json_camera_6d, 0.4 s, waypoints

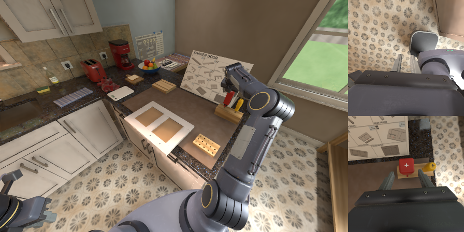R 382 -160 794, 34 32 88, 76 47 -46, 66. L -389 316 351, 0 71 70, 94 -24 24, 22. Base. Head -19 45. Camera 1597, 0 -71 -70
{"right": {"position": [0.382, -0.160, 0.794], "rotation": [0.560, -0.824, 0.087, 0.756, 0.465, -0.460], "gripper": 0.066}, "left": {"position": [-0.389, 0.316, 0.351], "rotation": [-0.343, -0.660, 0.668, 0.939, -0.241, 0.244], "gripper": 0.022}, "base": [0.000, 0.000, 0.000], "head": [-0.338, 0.781]}

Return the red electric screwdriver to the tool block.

{"right": {"position": [0.360, -0.181, 0.737], "rotation": [0.561, -0.823, 0.090, 0.756, 0.465, -0.461], "gripper": 0.066}, "left": {"position": [-0.389, 0.316, 0.351], "rotation": [-0.343, -0.661, 0.668, 0.939, -0.241, 0.244], "gripper": 0.022}, "base": [0.000, 0.000, -0.001], "head": [-0.335, 0.781]}
